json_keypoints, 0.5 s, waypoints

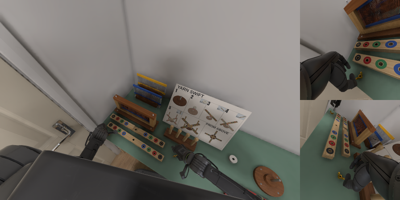R 288 -107 50, 0 0 -100, 74 67 0, 8, tips 14 25 91, 15 54 92, 6 37 62, -8 34 55, -17 33 50. L 331 352 50, 0 0 -100, -77 -64 0, 8, tips 15 -25 91, 14 -54 92, 5 -37 62, -8 -34 55, -18 -33 49. Base. Head 12 54. Camera 122 15 784, 57 12 -81, 21 -98 0
{"right": {"points": [287.8, -106.8, 170.2, 277.5, -116.1, 50.2, 298.0, -97.4, 50.2], "thumb": [14.3, 24.9, 90.8], "index": [14.6, 53.8, 91.6], "middle": [5.6, 36.6, 62.2], "ring": [-8.0, 34.1, 55.1], "little": [-17.5, 32.7, 49.5]}, "left": {"points": [330.6, 352.2, 169.6, 319.9, 343.3, 49.6, 341.7, 361.5, 49.6], "thumb": [14.7, -24.7, 90.6], "index": [14.5, -54.3, 92.0], "middle": [5.4, -37.0, 62.2], "ring": [-8.0, -34.3, 54.9], "little": [-17.9, -33.2, 49.5]}, "base": [0.0, 0.0, 0.000], "head": [0.209, 0.942]}

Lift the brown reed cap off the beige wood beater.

{"right": {"points": [288.4, -106.9, 173.9, 278.0, -116.2, 53.9, 298.7, -97.3, 53.9], "index": [14.4, 53.7, 91.5], "middle": [5.6, 36.7, 62.4], "ring": [-8.0, 34.2, 54.3], "little": [-17.2, 32.6, 49.6]}, "left": {"points": [331.0, 353.3, 173.2, 319.2, 343.4, 53.2, 343.0, 363.4, 53.3], "thumb": [14.7, -21.6, 94.6], "index": [14.0, -58.8, 96.6], "middle": [4.9, -37.0, 67.3], "ring": [-8.0, -34.4, 54.2], "little": [-17.7, -33.3, 49.6]}, "base": [-0.1, 0.0, 0.000]}
